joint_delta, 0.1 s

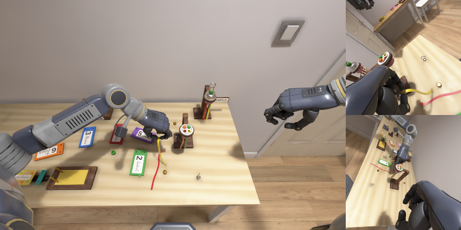R joints 84 82 -64 103 114 -90 -42, 380 -300 296, 0 1 -100, 42 91 1, 6, tips 18 32 106, 18 62 108, 7 43 74, -10 40 66, -21 39 60. L joints 41 68 -85 94 93 -67 -43, 437 51 137, 0 0 -100, 0 100 0, 0, tips 17 -35 106, 18 -57 108, 7 -44 67, -10 -41 60, -22 -41 54. Torso joints 559. Base. Head 0 49. Camera 111 -1 657, 65 0 -76, 0 -100 0

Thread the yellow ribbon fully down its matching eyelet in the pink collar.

R500501501500501500500501t500500500i500500500m500500500r500500500l500500500 L488557551514547459539499t501496498i501504498m500500498r500499499l500500499 T499
